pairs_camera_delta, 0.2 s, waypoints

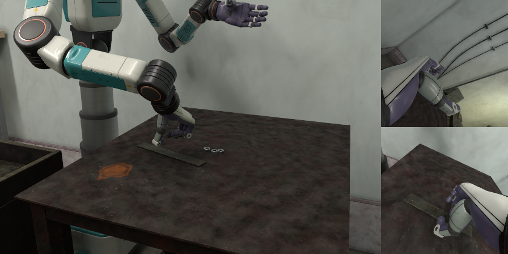R -58 40 969, -20 88 42, 62 -22 76, 22, tips 17 19 106, 16 77 105, 7 36 86, -8 31 74, -18 32 66. L 172 -366 1109, 14 20 -97, -97 -17 -17, 93, tips 15 10 122, 21 -103 119, 4 -105 123, -13 -106 119, -28 -102 98. Camera 383, 0 -95 -32

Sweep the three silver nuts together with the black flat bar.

R: position x=+0 y=-23 z=-8 rotation rx=-2.7 ry=+3.3 rz=-3.4 grip=+13 thumb thumb_x=-2 thumb_y=-11 thumb_z=+10 index index_x=-2 index_y=+10 index_z=+11 middle middle_x=+0 middle_y=+0 middle_z=+0 ring ring_x=-1 ring_y=+1 ring_z=+2 little little_x=+0 little_y=+1 little_z=+2 | L: position x=+0 y=+0 z=+0
